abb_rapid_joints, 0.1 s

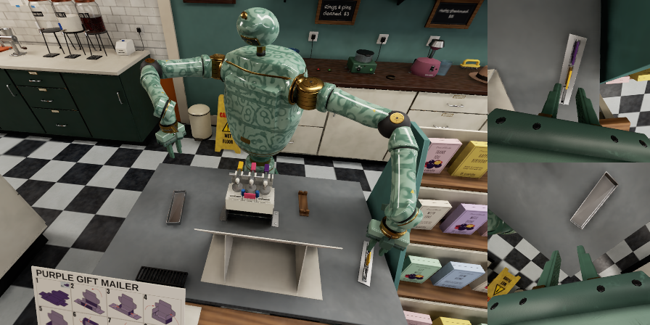R joints 102 33 -103 102 -115 96 -52, 460 -137 235, -1 0 -100, 100 1 -1, 30. L joints 80 92 -110 71 122 -68 4, 282 682 96, 0 0 -100, -18 98 0, 27. Torso joints 385. Base. Camera 898 569 858, -60 -46 -66, -62 79 1
T_ROB_R: MoveAbsJ [101.7,33.3,-102.7,101.9,-114.9,96.1,-51.9], vmax, fine, tool0;
T_ROB_R: g_MoveTo 29.8;
T_ROB_L: MoveAbsJ [80.5,91.5,-109.7,70.9,121.9,-68.0,4.3], vmax, fine, tool0;
T_ROB_L: g_MoveTo 26.8;
Set_torso [384.9];
Set_base [0.0,0.0,0.0];

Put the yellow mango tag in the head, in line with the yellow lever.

T_ROB_R: MoveAbsJ [101.6,33.2,-102.7,101.8,-114.9,96.1,-52.0], vmax, fine, tool0;
T_ROB_L: MoveAbsJ [78.8,90.1,-111.1,69.6,122.7,-64.9,2.4], vmax, fine, tool0;
Set_base [0.0,0.1,0.0];
